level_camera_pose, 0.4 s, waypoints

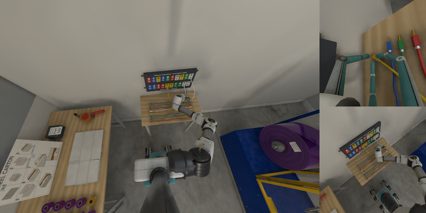R 303 1113 696, 46 68 57, -43 73 -53, 21, tips 0 -17 199, 15 8 200, -15 9 200. Base. Camera 1136, 0 90 45, 100 0 0
R576778424546568557457573447021t500500500i500500500m500500500 B500500500

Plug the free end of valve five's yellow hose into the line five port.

R570780418546568557457573447022t500499500
